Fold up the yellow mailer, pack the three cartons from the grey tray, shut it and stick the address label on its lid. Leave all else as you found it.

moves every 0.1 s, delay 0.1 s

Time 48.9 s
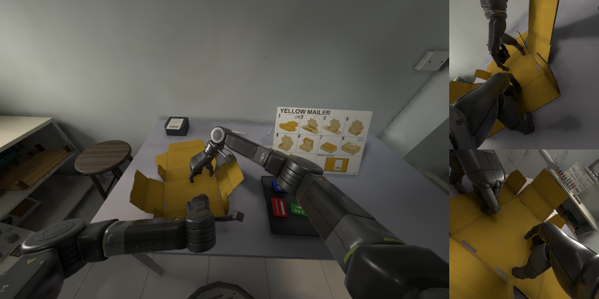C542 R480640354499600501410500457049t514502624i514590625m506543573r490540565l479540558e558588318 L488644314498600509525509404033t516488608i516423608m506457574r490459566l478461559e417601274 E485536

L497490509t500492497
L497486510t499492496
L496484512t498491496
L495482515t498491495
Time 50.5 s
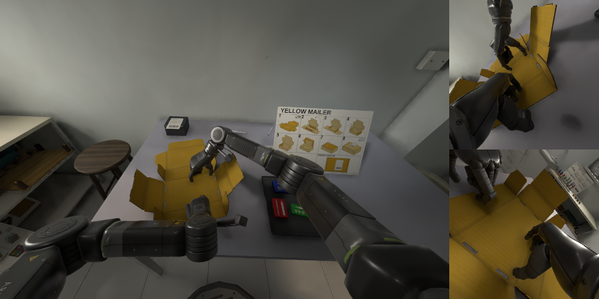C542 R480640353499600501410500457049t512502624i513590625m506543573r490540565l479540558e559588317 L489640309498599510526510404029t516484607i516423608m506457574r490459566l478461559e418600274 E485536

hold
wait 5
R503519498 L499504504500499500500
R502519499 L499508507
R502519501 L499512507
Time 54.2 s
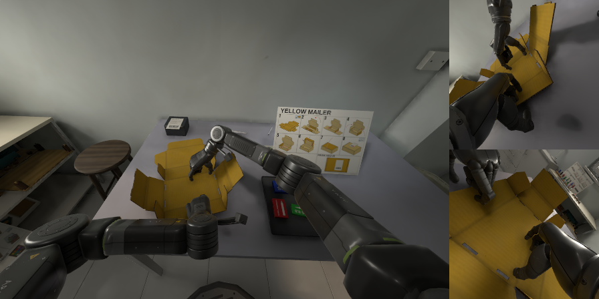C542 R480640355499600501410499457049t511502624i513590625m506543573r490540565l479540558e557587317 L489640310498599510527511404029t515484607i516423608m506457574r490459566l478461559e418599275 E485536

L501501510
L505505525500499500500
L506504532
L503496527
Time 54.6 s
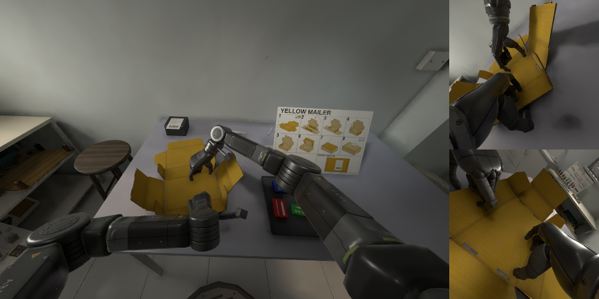C542 R480640355499600501410499457049t511502624i513590625m506543573r490540565l479540558e557587317 L490641316498599510527510404029t515484607i516423608m506457574r490459566l478461559e419599276 E485536

L498487518500500500500t500498500i500502500
L496483514499500499500t501493499i501506498m500500498r500500499l501500499
L495485512497500499500t502488497i502511496m500500497r500500497l501500497e497488506
L496487512494500499500t502481495i503516494m500500497
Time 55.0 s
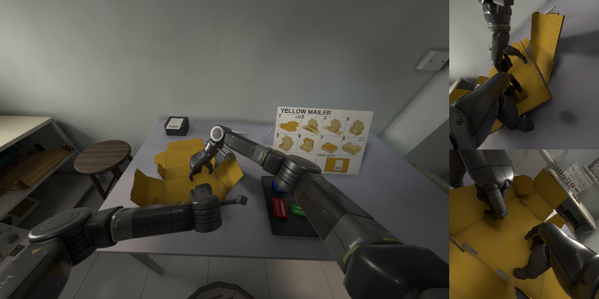C542 R480640355499600501410499457049t511502624i513590625m506543573r490540565l479540558e557587317 L490637322498600509527509404027t516483607i517427607m506457573r490459565l479461559e420597278 E485536

L496491509493500498500t502484496i502510497m500500497r500500497l501500497
L497495507493500498500t501485496i501507498m500500497r500500497l501499497
L498499504493499498500i500503500m500500497
L498501503493499498500t502485494i501510498m500500497r500500497l500500498
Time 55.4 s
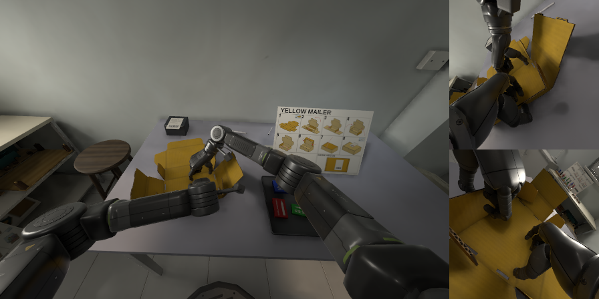C542 R480640355499600501410499457049t511502624i513590625m506543573r490540565l479540558e557587317 L489635324500600501527501404006t517469604i519440602m506457569r490460561l479460555e419594279 E485536

L498501503494500498500t502489496i501507499m500500497r500499497l500500498
L498501504495500498500t502489495i501508498m500500497l500500498
L497501505495500499500t502489495m500500497r500499497l500499498
L497501506495499499500t503483492i502509498m500500497
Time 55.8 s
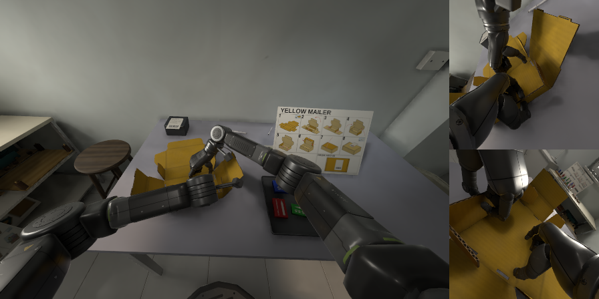C542 R480640355499600501410499457049t511502624i513590625m506543573r490540565l479540558e557587317 L489635325502600494527493404000t517464604i520448601m506456566r490459558l479460552e419594279 E485536

L497501506495499499500t503482492i501508498m500500497r499499498l500499499
L498502505495499499500t503482491i502509497l500499499
L498504504496500499500t503481490i502511496m500499499r499498499
L498507504i502511495l500499500
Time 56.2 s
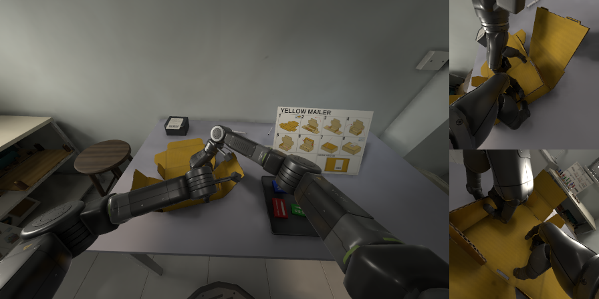C542 R480640355499600501410499457049t511502624i513590625m506543573r490540565l479540558e557587317 L489634326504599488527488405000t517463605i520448603m506456563r490458556l478459551e420593280 E485536

L498509504
L498511503
L498511502
hold
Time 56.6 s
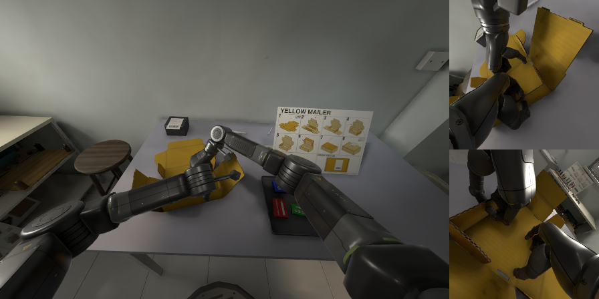C542 R480640355499600501410499457049t510502624i513590625m506543573r490540565l479540558e557587318 L488634327505599488527487405000t517463605i520449603m506455563r490457556l478458551e420593280 E485536

hold
R503497500498499498500t505500501i502503501r500500501l500500501
R503476504499498498500t505494501i502508501m500500501
R504455510502500498500t504487500i503510500r500500501e506474508 L498511501
R506442514507502498500t501487498i501512498m500500501
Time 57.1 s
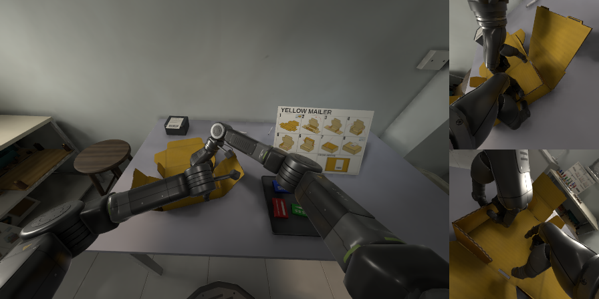C542 R481635355500600500410500456056t515499625i515596626m506543573r490540565l479540559e557586317 L488634327505599488527487405000t517463604i520448603m506455562r490457556l478458551e420593279 E485536

R510443515509503497500t500492498m500500501
R512449518509503497500
R515462527509504497500
R519476534509504495500t500499500
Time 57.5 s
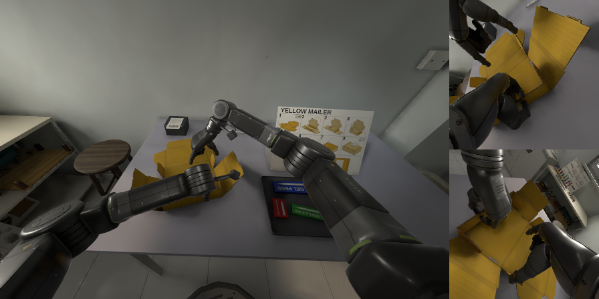C542 R485615362504599511409508460071t515488623i515605624m506543574r490540566l479540559e561575320 L488635327505599488527487405000t517463604i520448603m506454562r490457556l478458551e420593279 E485536

R524490542509505494500
R527498546509505493500
R529504548509505493500
R528505547509505493500
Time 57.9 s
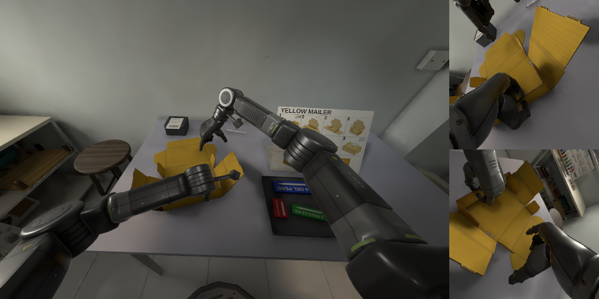C542 R494611378512597522407519467072t515488623i515606624m506543574r490540566l479540559e559568321 L488635327505599488527487405000t517463604i520448603m506454562r490457556l478458551e420593279 E485536

R519503532507504495500
R508501514
hold
hold
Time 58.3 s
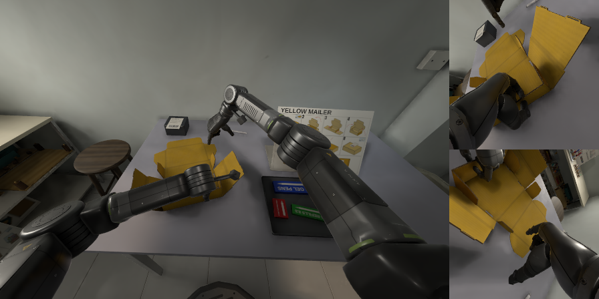C542 R500612389518594528407526473072t515488623i515606624m506543574r490540566l479540559e554565322 L488635327505599488527487405000t517463604i520448603m506454562r490457556l478458551e420593279 E485536

hold
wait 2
R498501500
hold
hold
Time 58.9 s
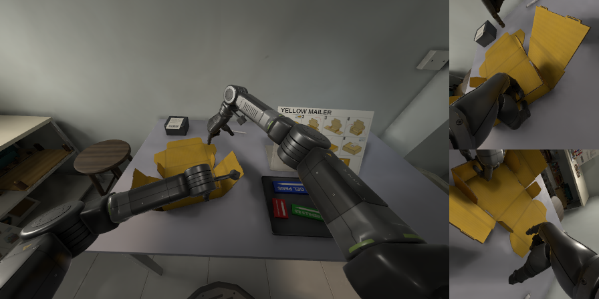C542 R500613389518594528407526473072t515488623i515606624m506543574r490540566l479540559e554565322 L488635327505599488527487405000t517463604i520448603m506454562r490457556l478458551e420593279 E485536

hold
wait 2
Rt514504501i501506498m500500505r500500501
Rt544534499i504519491m499508528r500499513l500498504
Rt559566483i508526485m497548550r496522546l497504526
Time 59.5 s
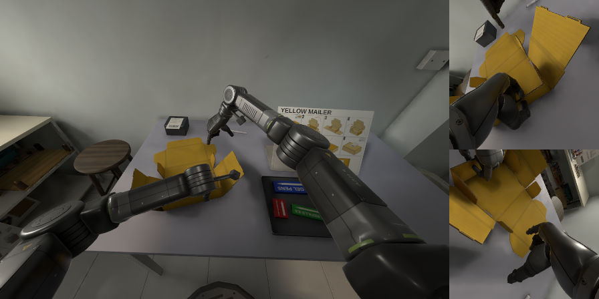C542 R500613389518594528407526473072t523490624i516609622m506543578r490540566l479540559e553565322 L488635327505599488527487405000t517463604i520448603m506454562r490457556l478458551e420593279 E485536

Rt543589463i510530477m498593534r491572550l489535544
Rt499588453i507519484m499596503r492603517l485575529
Rm500561481r496584487l484578501
Rt480526485i501504495l488546486
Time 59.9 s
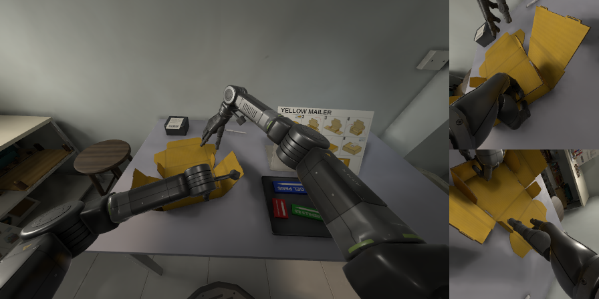C542 R500613389518594528407526473035t573589582i526639602m504638616r482623615l468590605e553565322 L488635327505599488527487405000t517463604i520448603m506454562r490457556l478458551e420593279 E485536

Rt491506497i500496503m501502498r501509491
Rt500499501i499474513m500483509r501493504l500498501
Rt502497503i498453509m500458512r502469515l502484508
Rt504495504i498449498m500447503r503449510l505466508
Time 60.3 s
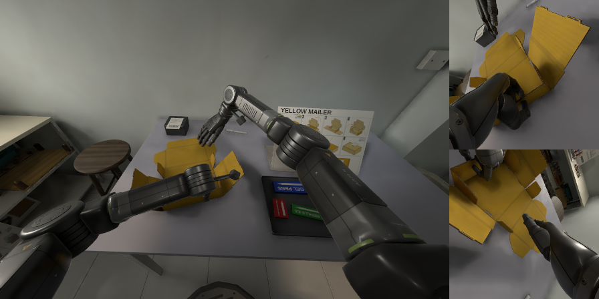C542 R500613389518594528407526473014t559602576i525624613m504637615r483638603l462616592e553565322 L488635327505599488527487405000t517463604i520448603m506454562r490457556l478458551e420593279 E485536

Rt505496502i498469492m500458495r503453501l505458500
Rt505497501r502466492l504468493
Rt503498501i500496497m500492496
Rm500496497
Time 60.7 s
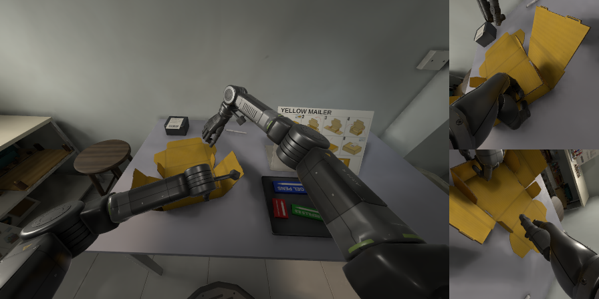C542 R500613389518594528407526473000t565597579i523583607m504587613r487582607l468571593e553565322 L488635327505599488527487405000t517463604i520448603m506454562r490457556l478458551e420593279 E485536

R500501500
R499517502t500499500
R499536504499499500500
R499550503
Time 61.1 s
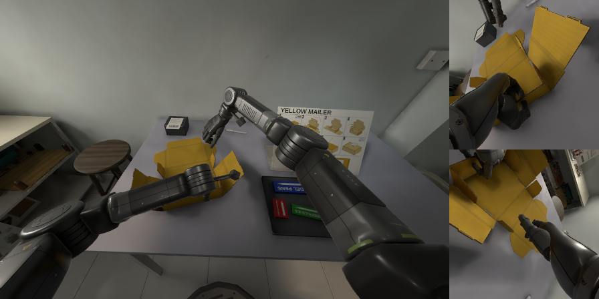C542 R500616390518594528407526473000t564596580i523581605m504584611r487579606l468569591e553566322 L488635327505599488527487405000t517463604i520448603m506454562r490457556l478458551e420593279 E485536

R499547501499499500500
R501528493498500499500e501511498
R504505486497501499500
R506489482496502498500
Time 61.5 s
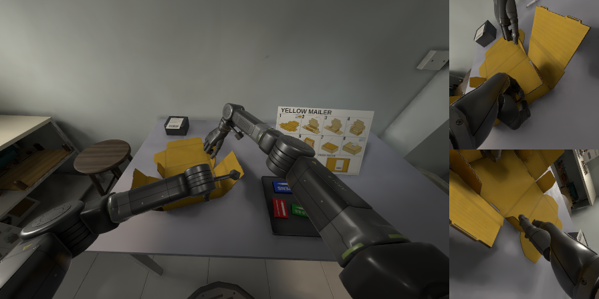C542 R500631389519595526408526472000t565595579i523581605m504584611r487579606l468569591e548573320 L488635327505599488527487405000t517463604i520449603m506454562r490457556l478458551e420593279 E485536

R507488480495501498500
R506489479495501499500
R506490477496500499500
R505493482
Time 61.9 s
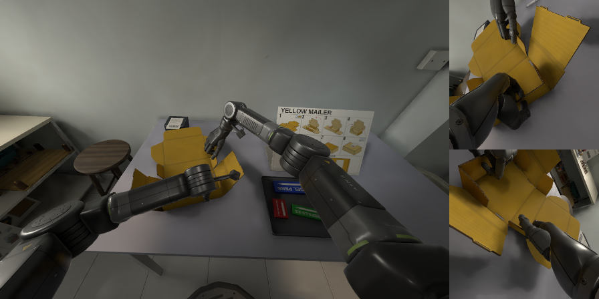C542 R502626382521596521407526473000t565595579i522580604m504584611r487579606l468569591e557572321 L488635327505599488527487405000t517463604i520449603m506454562r490457556l478458551e420593279 E485536

R503498489
Ri502501501
R500502497499499499500
Ri502502501
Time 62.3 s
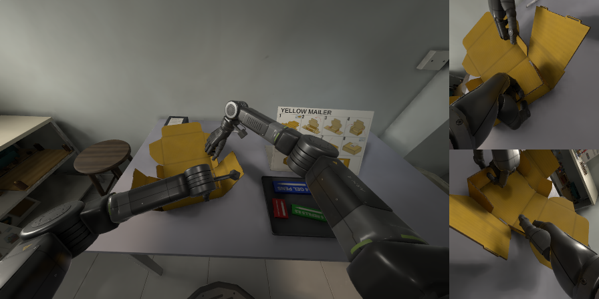C542 R503625379521596519407526473000t565595579i522579604m504584611r487579606l468569591e562573321 L488635327505599488527487405000t517463604i520448603m506454562r490457556l478458551e420593279 E485536

Ri503502501
Ri503503502
hold
hold
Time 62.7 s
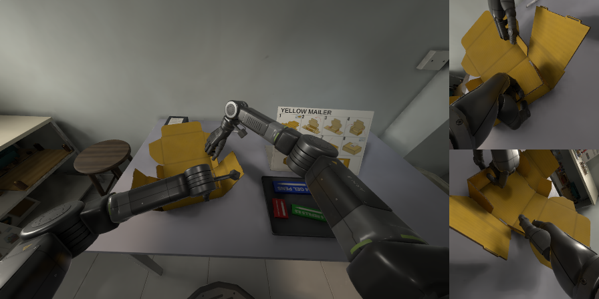C542 R503625379521596519407525473000t565595579i523579604m504584611r487579606l468569591e562572321 L488635327505599488527487405000t517463604i520448603m506454562r490457556l478458551e420593279 E485536

R503502490501498499500i502503502
R506501481502498500500i502504502
R509501473504498500500
R510502470506497501500
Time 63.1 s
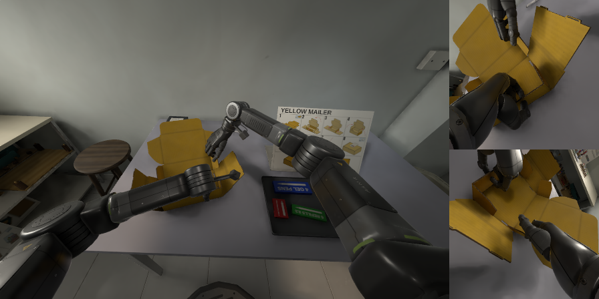C542 R504624376520596521407525472000t565595579i523579605m504584611r487579606l468569591e566573320 L488635327505599488527487405000t517463604i520448603m506454562r490457556l478458551e420593279 E485536

R510503468506497500500i501504502e539504490
R510505468504498500500
R508507468499500498500
R507509470492501497500i500501500m501501501
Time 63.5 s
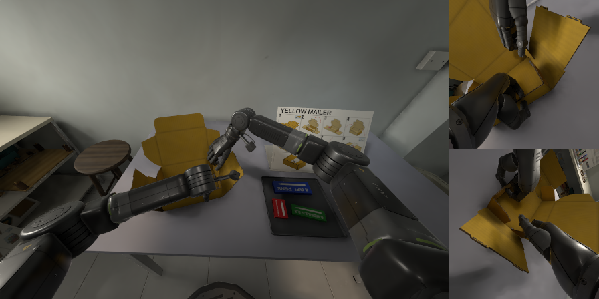C542 R507624365518595527407525472000t565595579i524583606m504583610r487579606l468569591e580575317 L488635327505599488527487405000t517463604i520448603m506454562r490457556l478458551e420593279 E485536

R505508477488502496500i499499499
R504507485486503495500i499498498
R502505491486504495500i499498499m501502502 L499510499
R501505492486504495500m501502502 L498510500
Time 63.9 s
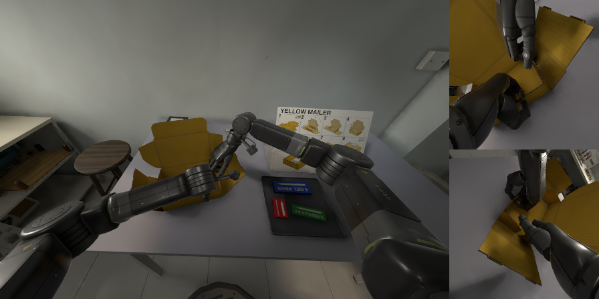C542 R509627357522597513408525471000t565595579i524582605m505583610r487579606l468569591e583576316 L488635328504599488527487405000t517463604i520448603m506454562r490457556l478458551e419593279 E485536

R501504495490503496500 L498511501
R501504497 L498511502
R503504494498500498500m500502501
R504506490499500498500
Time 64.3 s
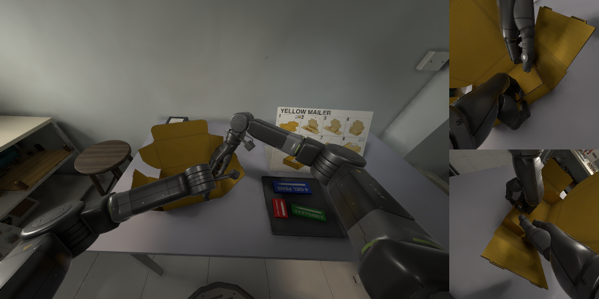C542 R510627355525597502407525472000t565595579i523581605m505584612r486579605l468569591e579577318 L488635328505599488527487405000t517464604i520449603m506454562r490457556l478458551e420593280 E485536

R505509489502499499500m499500500
R504511492505499500500m499499499
R502510495505499500500
Rm500499499
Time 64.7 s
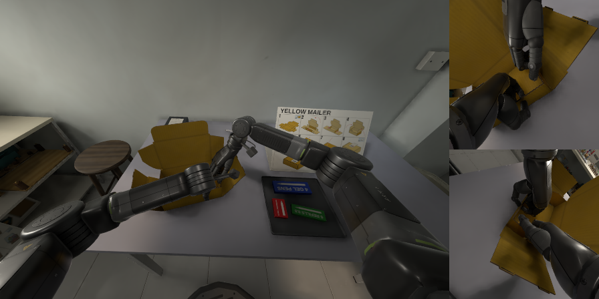C542 R511629351524597507407525472000t565595579i523581605m505585612r487578605l468569591e583578316 L488635329505599488527487405000t517464604i520449603m506454562r490457556l478458551e420593280 E485536

hold
Rr500501501
hold
R502506500r500501502
R502509500
R502510500
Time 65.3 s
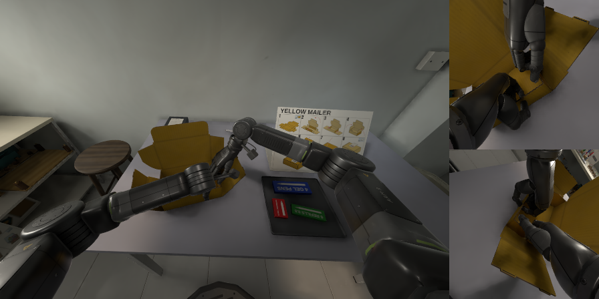C542 R511629351523597508407525472000t565595579i523580605m505584611r487578605l468569591e584578316 L488635329505599488527487405000t517464604i520449603m506454562r490457556l478458551e420593280 E485536

R502511500
R502511501
Ri501501501r499502502
hold
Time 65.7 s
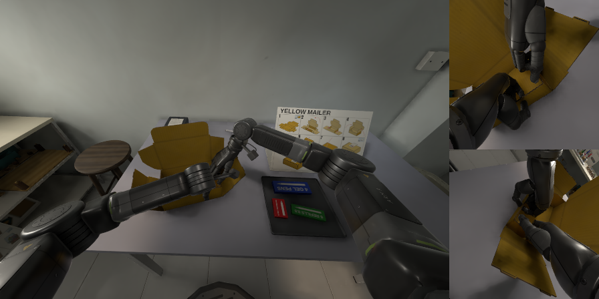C542 R510630351522597508407524472000t565595579i522580604m505584611r488577606l468569591e585579316 L488635329505599488527487405000t517464604i520449603m506454562r490457556l478458551e420593280 E485536

Ri502501501
R503511500r498503502
Ri502502502
R503512500 L498511499
R502513500 L498511500
R502513500499499496500
Rr497503502 Lt502486493i501508496
Ri502503502 L498510499t501495498i501503499
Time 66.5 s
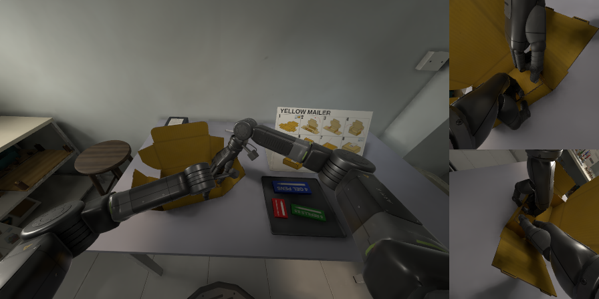C542 R510630352521597508407523472000t565595579i523579604m505584611r488577606l468569591e585579316 L488635329505599488527487405000t517464605i520449603m506454562r490457556l478458551e420593280 E485536

Rr497504502 L499509498t500501500i500499500m500500501
Ri503503502 L499508497t500501500
Ri503503502 L499507496t500502501i499498501m500500501
L500505495t500503500i499497500
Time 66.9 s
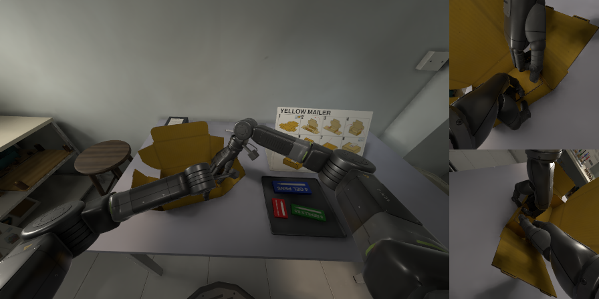C542 R510630351520598508407522471000t565595579i523580605m505584611r487578606l468569591e585579315 L488635329504599487527487405000t517465604i520448603m506453561r490457556l478458551e420593280 E485536

L500504495t499506501i498492502m500500502r500501502l500501501
L500503494t499512502i497485503m500502508r500502504l501502503
L499498494t500503502i499493503m500503511r500501503l500501502
R504513499i501503503 L495480492502503501500t500504501i499492502m500505512r500502506l501501505e491490501
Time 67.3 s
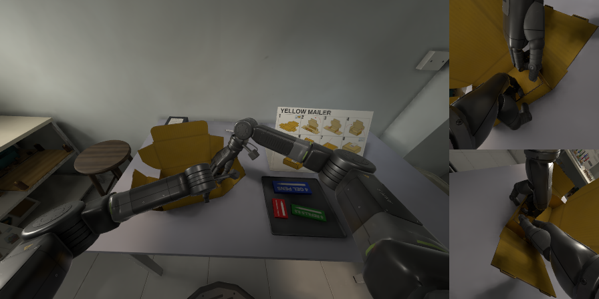C542 R510630351520598508407521471000t565595579i524580605m505584611r487579606l468569591e585579315 L488635328504599487527486405010t517471605i518440605m507453562r490458558l478459552e420593280 E485536

Rr498502501 L489462490505506501500t500502500i499495501m499501511e483481501
L482450490508509501500t499509500i498489500m499500509r500500504e474475499
Ri501502502 L478452491508511500500t498512505i498486504m500499502r500500502l500500502
Rr498502502 L472463492508515500500t497515512i498484512m500500499r500500502l500500502
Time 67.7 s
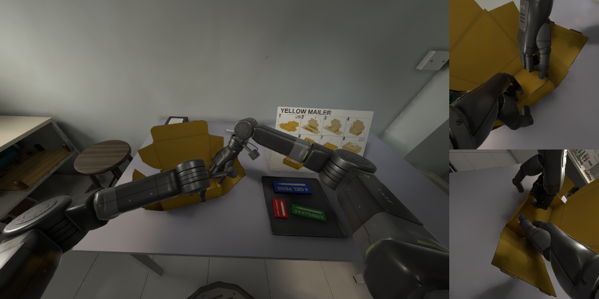C542 R510629351520598508407521471000t565595579i523581606m505584611r487579606l468569591e585579315 L485623325502600492521492403018t517477607i517430607m506457576r490460563l479460557e414587280 E485536

R503512499i501501501 L467474492507519499500t499515515i499484517
Rr498501502 L463482492507520499500t500519513i500483513r500500502
R503513499 L462484492507521498500t503519506i500485505
Ri502500501 L463485493507521498500t501514501i500488500l501501501
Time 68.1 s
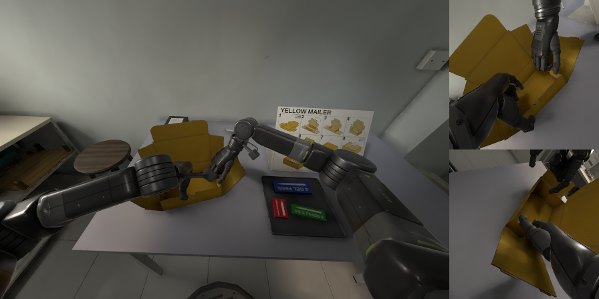C542 R510629351520598508407522471000t565595579i523581606m505584611r487578605l468569591e585579315 L473611322502600502499502400050t515497623i515408624m506457575r490460565l478460559e399582271 E485536

L462484493508521498500t500508498i500492498e455487450
L462484493508520498500
Ri502501501r498503502 L462485493507520498500t499502499
L463486493507521498500
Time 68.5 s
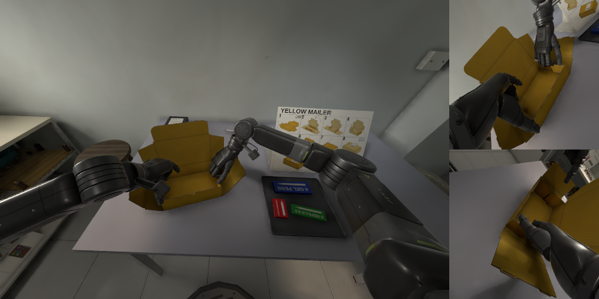C542 R510630351520598508407522471000t565595579i523580605m505584611r487577605l468569591e585579315 L460606320506599511473512405070t516511623i515395624m506457575r490460566l479461560e382578253 E485536

L463487494507521498500
Rr498504503 L464489496507520496500
L464493498507520495500
L464497501507520493500
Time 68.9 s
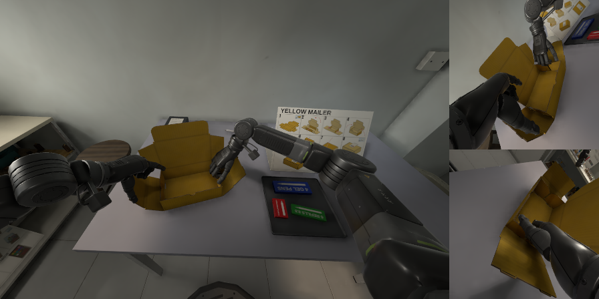C542 R510630351520598508407522471000t565595579i523580605m505584611r487577606l468569591e586579315 L446601317513598518449522417071t515512623i515394623m506457575r490460566l479461560e373573235 E485536

Ri503502501 L465501502507519492500
L466504504507519490500
L467507505507519490500
Ri502503501 L467507506507519490500
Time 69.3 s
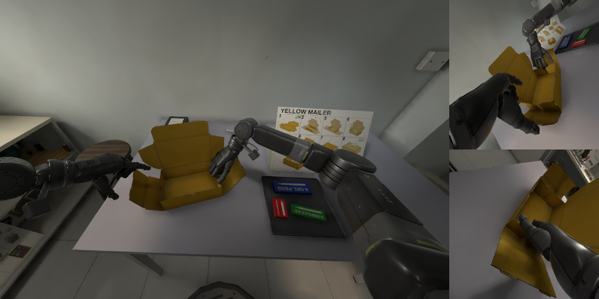C542 R510630351520598508407522471000t565595579i523579605m505584611r487578606l468569591e586579315 L433600317527594522434535434071t515512623i515394623m506457575r490460566l479461560e370572224 E485536

Rr498503501 L468506506508519490500
L468506505508519490500
Ri502502502 L469507505507519490500
L468507506507519490500
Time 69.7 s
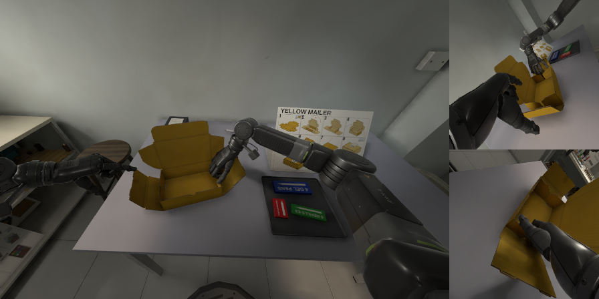C542 R510630351520598508407522471000t565595579i523581604m505584611r487579606l468569591e586579315 L421602319544587522426550455071t515512623i515394623m506457575r490460566l479461560e372579225 E485536

L471507506506518491500e512512532
L481505504504512494500
L493502502502506498500
Ri501502503 L500500501
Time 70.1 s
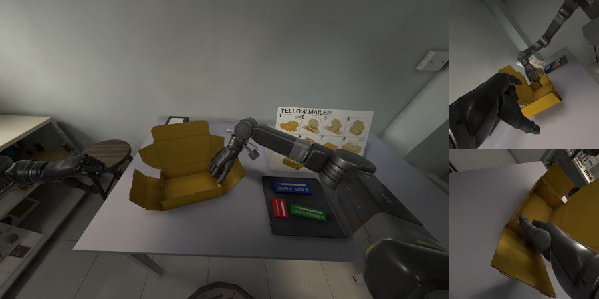C542 R510630351520598508407522471000t565595579i524580604m505584611r487579606l468569591e586579315 L411605320559579518425562476071t515512623i515394623m506457575r490460566l479461560e376584234 E485536

hold
hold
hold
Li501500500m500500502
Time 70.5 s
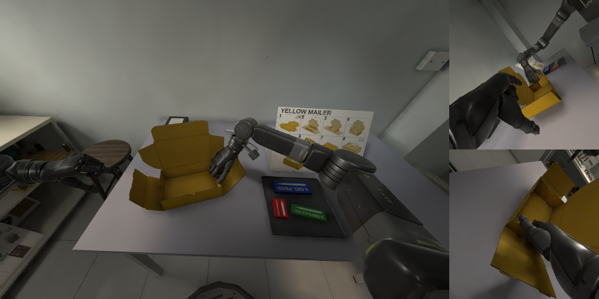C542 R510630351520598508407522471000t565595579i523580606m505584611r487579606l468569591e586579315 L411605320559578518425562477071t515512623i515394623m506457575r490460566l479461560e376584235 E485536

Ri502502501r498502502 Li504500501m499497519
Li507500501m499476541
Rr498501502 Li507500501m500453545
Lm501442530
Ri502501501 Li502500500m501465511
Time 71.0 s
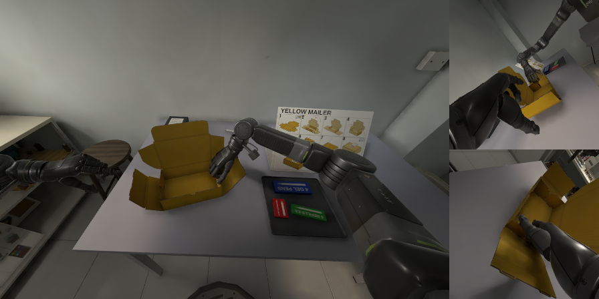C542 R510630351520598508407522471000t565595579i523581605m505584611r487578606l468569591e586579315 L411605320559579518425562477082t515512623i521394624m505437615r490460566l479461560e376584235 E485536

Li501500500m501479501
hold
hold
Ri502501501
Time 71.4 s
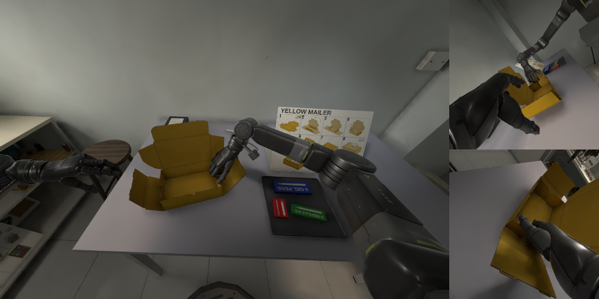C542 R510630351520598508407522471000t565595579i523581605m505584611r487577606l468569591e586579315 L411605320559579518425562477096t515512623i524395625m506396626r490460566l479461560e376584235 E485536

Rr498503502
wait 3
Rr498504503
L501501501t500490502i500504501m500504500
L501505501500500499500t500484502i500510501m500509500
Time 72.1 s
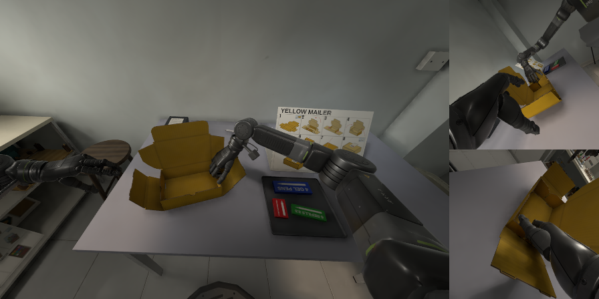C542 R510630351520598508407522471000t565595579i523580605m505584611r487578606l468569591e586579315 L411605320559579518425562477096t515512623i524396625m506394625r490460566l479461560e376584235 E485536

L501510501500500498500t500483501i500511500m500512500
Rr498503502 L500513501500500497500t500488500m500512500
L500513501501500497500t500489500i500507499m500512500
L500513501t500492500i500511500m500512500
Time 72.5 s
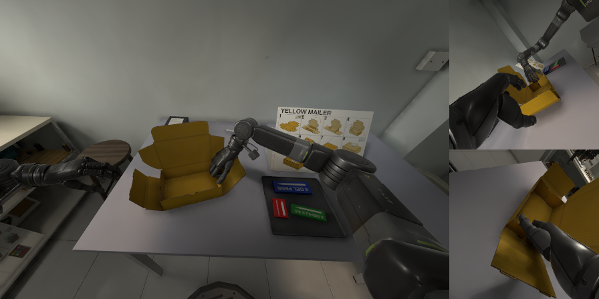C542 R510630351520598508407522471000t565595579i523580605m505584611r487578606l468569591e586579315 L410608320561577518426564478070t515493624i523408625m506408625r490460566l479461560e377586236 E485536

Rr498503501 L501512501501500498500t500492500i500512500m500512500
L501513501500500498500t500497500i501500500m500500499
L501513501501500497500t501486498i500503500m500504499r500500498l500500498
L500512501501500497500t500499500i500504500m500503500r500500499l500499500
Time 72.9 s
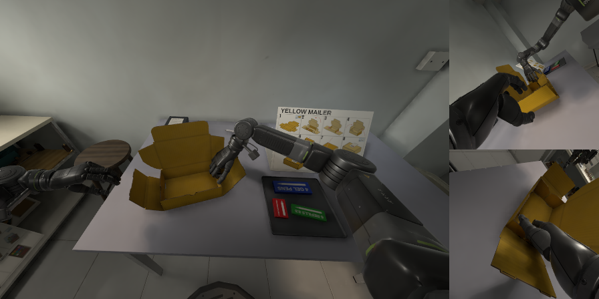C542 R510630351520598508407522471000t565595579i523580605m505584611r487579606l468569591e586579315 L411613321564575519428566478053t515485624i524417626m506417625r490460566l479461560e378589236 E485536

L500512500t500494500m500506500
Ri502501502 L500513501500500498500t499506501i500503500m500502501r500500501l500500501
Rr497501502 L503516502501500497500t500503500m500501500e508514504
L510526504502500494500e515524507
